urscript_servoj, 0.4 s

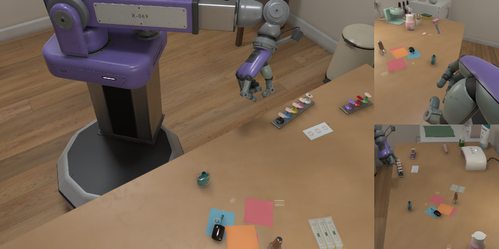R joints -93 92 79 134 102 -36, 177 561 136, 37 36 -86, 69 -72 -1, 5, tips 18 31 104, 18 65 105, 6 36 87, -8 31 78, -18 32 71. Torso joints 520. Camera 860 510 766, -65 -14 -74, -22 97 1
servoj([-1.6279, 1.6106, 0.079, 2.3433, 1.7844, -0.6305])
rq_move(241)
set_thumb([0.018, 0.031, 0.104])
set_index([0.018, 0.065, 0.105])
set_middle([0.006, 0.036, 0.087])
set_ring([-0.008, 0.031, 0.078])
set_little([-0.018, 0.032, 0.071])
set_torso([0.520])

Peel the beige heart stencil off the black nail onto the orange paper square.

servoj([-1.7200, 1.5249, 0.115, 2.4033, 1.7319, -0.6698])
set_thumb([0.018, 0.030, 0.103])
set_ring([-0.009, 0.031, 0.078])
